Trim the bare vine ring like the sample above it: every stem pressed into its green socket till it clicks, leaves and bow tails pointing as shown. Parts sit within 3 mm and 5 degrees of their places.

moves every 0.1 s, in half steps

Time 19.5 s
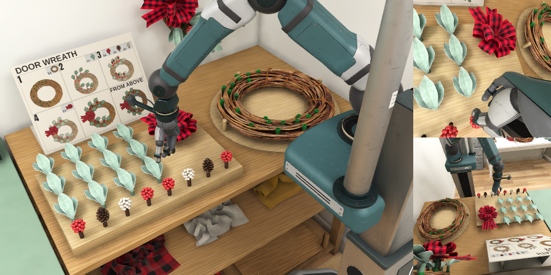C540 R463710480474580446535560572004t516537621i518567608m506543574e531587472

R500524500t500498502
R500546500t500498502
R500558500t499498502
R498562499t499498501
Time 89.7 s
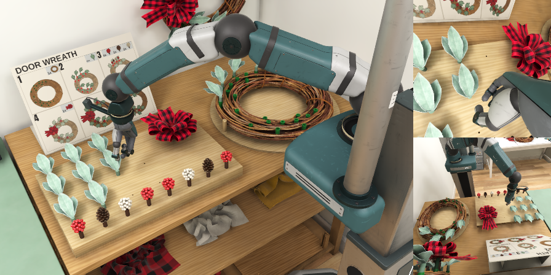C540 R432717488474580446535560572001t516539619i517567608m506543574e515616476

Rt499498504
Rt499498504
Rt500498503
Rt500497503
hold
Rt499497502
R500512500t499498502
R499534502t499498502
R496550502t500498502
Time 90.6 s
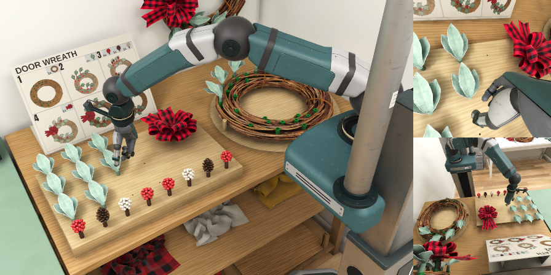C540 R432719488474580446535560572005t516535622i517567608m506543574e514618477

R496552502t500498501
R496542502t500498501
R492524504500502503500
R488512503t499498501
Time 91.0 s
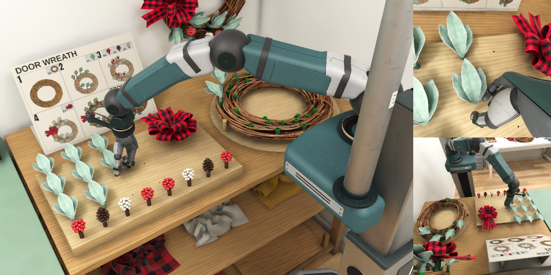C540 R430730489474580446535560572007t515533624i517567608m506543574e512625477

R483504500
R486502499t500499500
R493498500
hold
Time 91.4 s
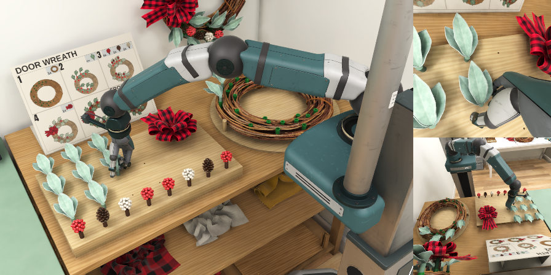C540 R427730489473580446535560572009t515531624i517567608m506543574e511629477

hold
hold
Rt500492500
Rt500508500
Rt502521496
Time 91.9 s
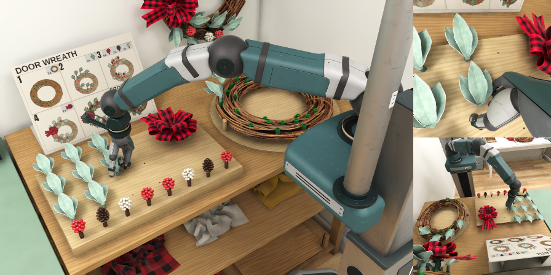C540 R428730489473580446535560572011t515529624i517567608m506543574e511629477

hold
Rt502514496
Rt501507497
Rt501507496
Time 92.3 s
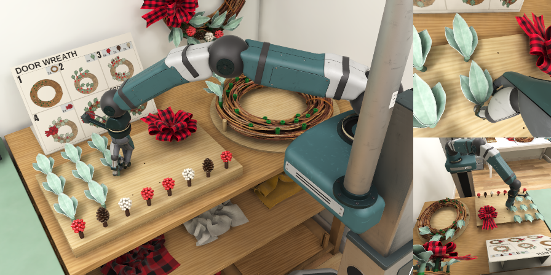C540 R428730489473580446535560572000t517547622i517568608m506543574e511629477

hold
hold
R499494502i500499500
R498484499t502507496
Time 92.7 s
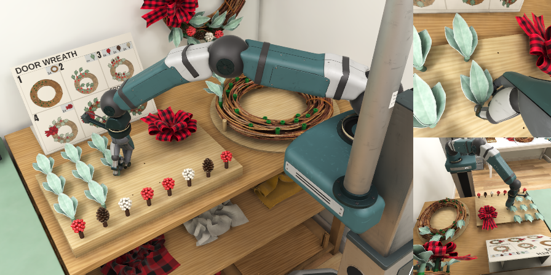C540 R427730489473580446535560572000t516547621i517569608m506543574e511629477

R498470499t502508496
R500458500
R500458500
R498458499t502509495
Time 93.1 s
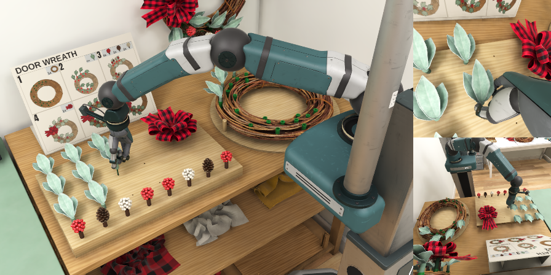C540 R427722489473580446535560572000t517549620i517570608m506543574e512623477

R498442499t502509495
R503422502498498499500t502510495
R514414515498486499500t502510495
R524416532500472500500
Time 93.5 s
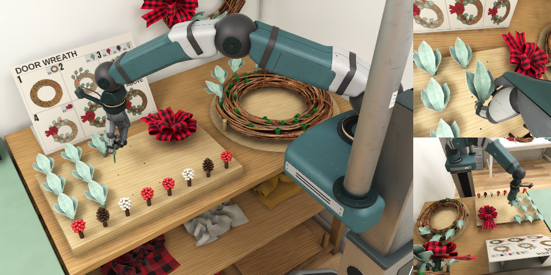C540 R428707490475580445532560573000t518550619i517571609m506543574e515614477

R540438554500452500500
R556464573500436500500
R565486584500424497500
R569496589500418497500
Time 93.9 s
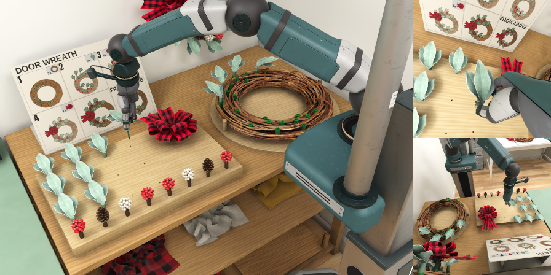C540 R441697504502580440497560580000t518551619i516572609m506543574e522605484

R572500592500414500500
R576498592500412500500
R579500592500412500500
R578500591500410500500
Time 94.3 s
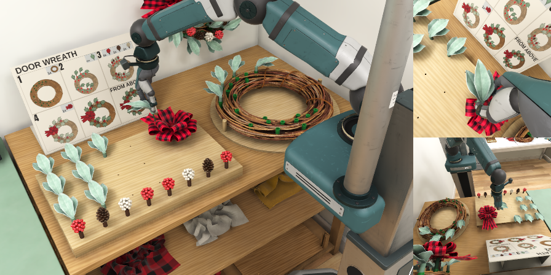C540 R459697525538580454449560561000t518551619i516572609m506543574e528603494

R579500589500410500500
R579500589500410500500
R581500589498410499500
R583500587498412499500
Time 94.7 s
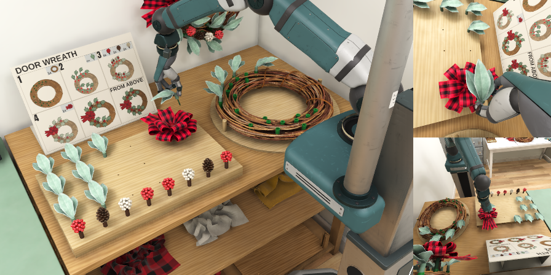C540 R477697546559580489422560515000t518551619i516572609m506543574e534602503

R583500587500412500500
R586500589500410500500
R586498589500410500500
R587498588498410499500
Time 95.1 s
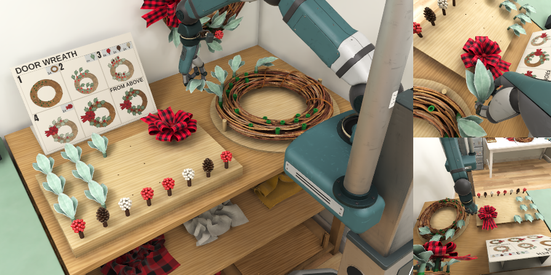C540 R496697567553580528429560463000t518551619i516572609m506543574e542599510

R589500589498412499500
R590500590500412500500
R589500592500412500500
R589500592500412500500
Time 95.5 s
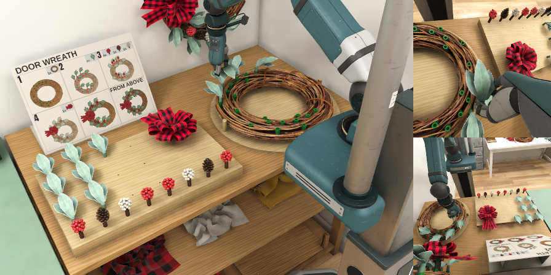C540 R514698588525580555468560427000t518551619i516572609m506543574e552598517

R584502588500416500500
R574508578500426500500
R557532561500444500500
R540556544500462500500
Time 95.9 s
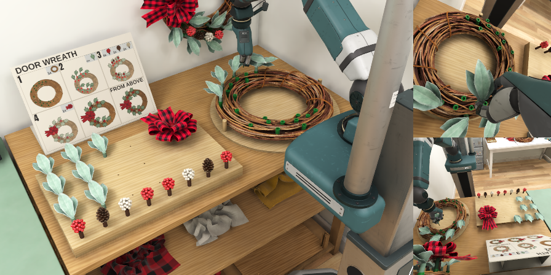C540 R530701605492580559510560420000t518551619i516572609m506543574e561602525

R521560522500478500500
R505548506
R498526499
hold
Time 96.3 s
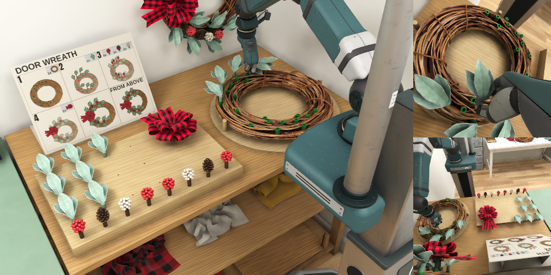C540 R532711608487580558518559422000t518551619i516572609m506543574e561608529

hold
hold
R502510501502500501500
R504520501
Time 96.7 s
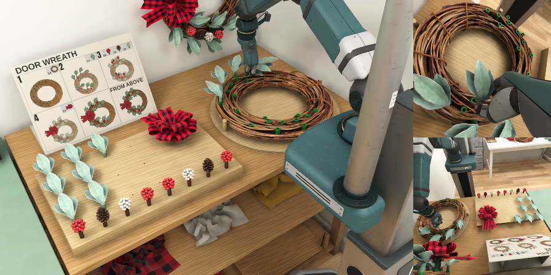C540 R532712608486580559518560422000t518551619i516572609m506543574e561608529

R503522500502502501500
R500520500
R499520502500500500500
R498520506
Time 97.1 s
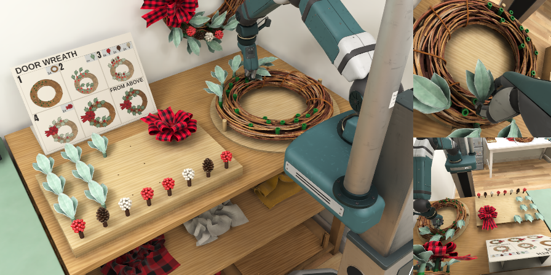C540 R532717608487580559517560422000t518551619i516572609m506543574e561611530

R497518508
R496518509
R493518510t500502500
R495518511t501505497
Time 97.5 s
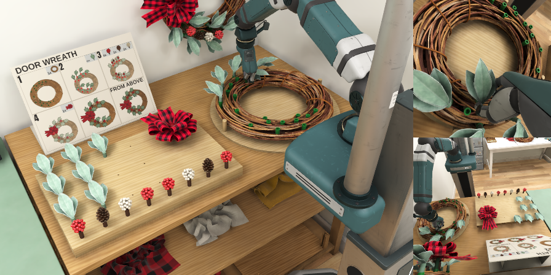C540 R531721610487580559517560422000t518549620i517571608m506543574e560615532

R497512508
Rt501505497
Rt501505497
Rt502506497
Rt503495502i500499500
Rt502490504i500499500
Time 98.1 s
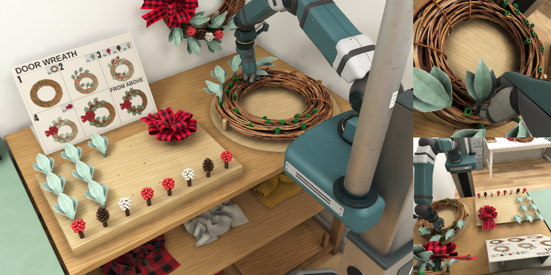C540 R531722610487580559517560422000t519548620i517571608m506543574e560617532

Rt501485505i500500501
Rt503489504i500499500
Rt502498501i500499500
Rt502504499
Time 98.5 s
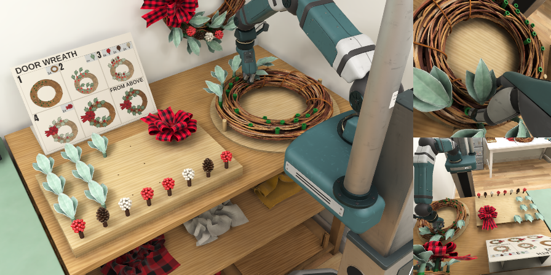C540 R531722610487580559517560422007t522535625i517571608m506543574e560617532

hold
Ri500499500
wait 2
R498500499t500501500
R498498496
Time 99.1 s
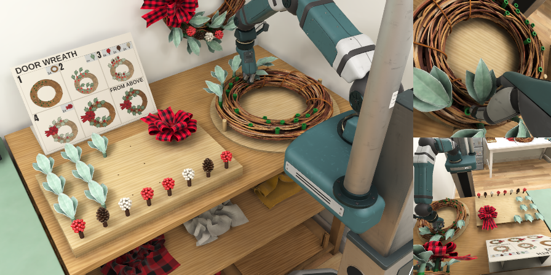C540 R531722610487580559517561422002t523540623i517571608m506543574e560617532

R492494494
R487490493t499500500
R490486490t496500500
R494486488500502500500t495501500
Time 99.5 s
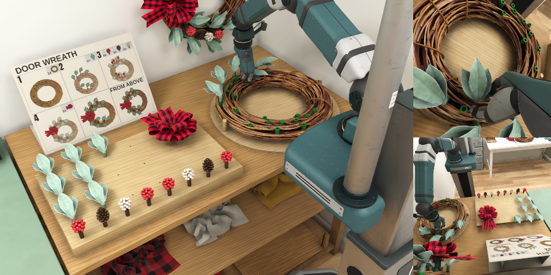C540 R529720609487580559517561422001t521540624i517570608m506543574e559615531

R501482488500518500500t495501500
R507480490498534499500
R511488491498540499500t498500500
R513496492500536500500
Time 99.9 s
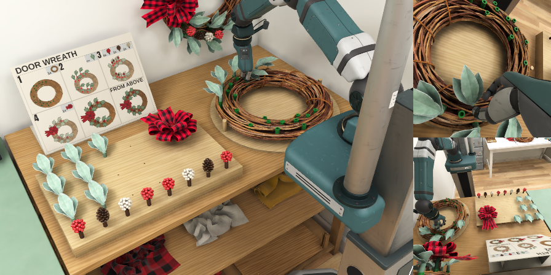C540 R530717607499580560501560420001t517541624i517570608m506543574e559612529

R510500497500514500500
R506500499500492500500
R503500500500484500500
R503500500500482500500
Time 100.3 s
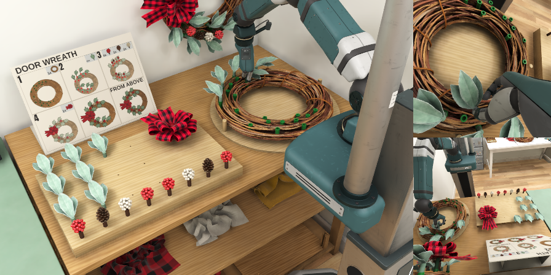C540 R532716606500580560500560420001t516541624i517570608m506543574e560610529

R503500500500480500500
R503500500500480500500
R503500500500482500500
R503500500500482500500
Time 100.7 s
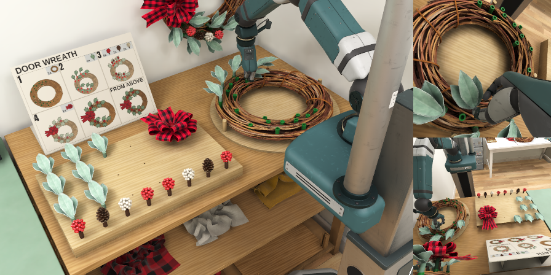C540 R532717606491580560512560421001t516541624i517570608m506543574e561609529

R503500500500486500500
R501500498500490500500
R500500500500492500500
hold
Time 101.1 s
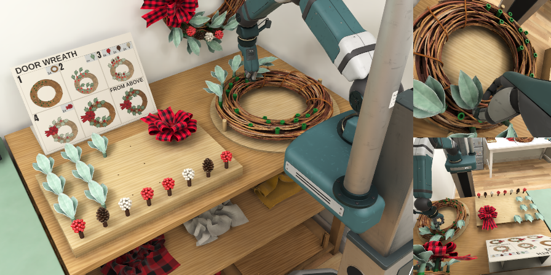C540 R532717606486580559518560422001t516541624i517570608m506543574e561609529

R502500501500498500500
hold
hold
hold
